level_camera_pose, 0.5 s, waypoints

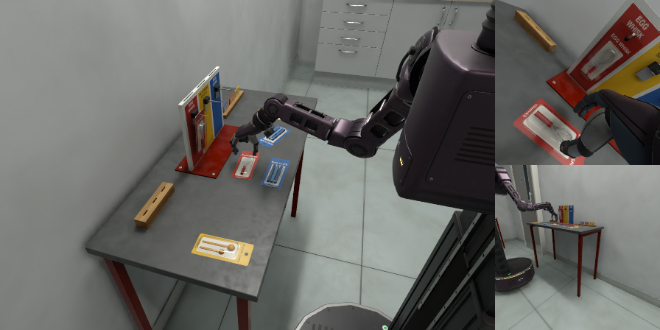R -15 626 855, 0 100 0, -97 0 24, 50, tips 13 8 104, 20 70 105, 6 70 105, -8 34 55, -18 33 50. Base. Camera 1459, -1 62 78, 100 1 0
R496656464500600500403500524050t500500500i500500500m500500500r500500500l500500500 B500500500

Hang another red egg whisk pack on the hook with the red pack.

R496665464500600500403500524039t500506500i500495500m500495500r500500499l500500499
